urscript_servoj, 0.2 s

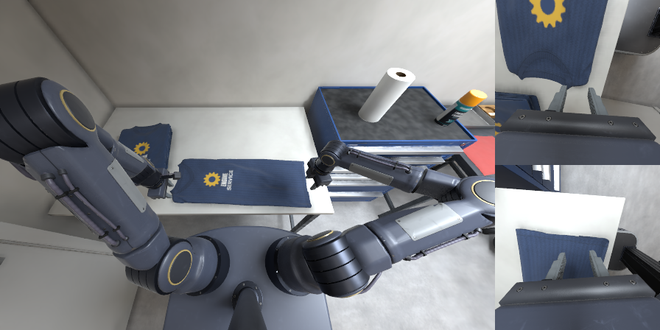R joints 67 54 72 121 -81 72 -51, 376 -284 925, 3 0 -100, -99 -16 -3, 45. L joints -12 26 -46 129 18 16 -133, 336 338 923, 13 0 -99, -99 -6 -13, 41. Torso joints 588. Base. Head 0 57. Camera 42 -1 1588, 54 0 -84, 0 -100 0
servoj([1.1661, 0.9451, 1.2629, 2.1160, -1.4128, 1.2583, -0.8942]) # right
rq_move(150) # right
servoj([-0.2042, 0.4595, -0.8006, 2.2488, 0.3115, 0.2830, -2.3164]) # left
rq_move(161) # left
set_torso([0.588])
set_base([0.000, 0.000, 0.0000])
set_head([0.0001, 0.9992])

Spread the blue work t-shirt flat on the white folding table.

servoj([1.0468, 1.0020, 1.2368, 2.0002, -1.4066, 1.3064, -1.0476]) # right
rq_move(140) # right
servoj([-0.3649, 0.4955, -0.9151, 2.2119, 0.3050, 0.3812, -2.1720]) # left
rq_move(147) # left
set_base([0.000, 0.000, -0.0001])
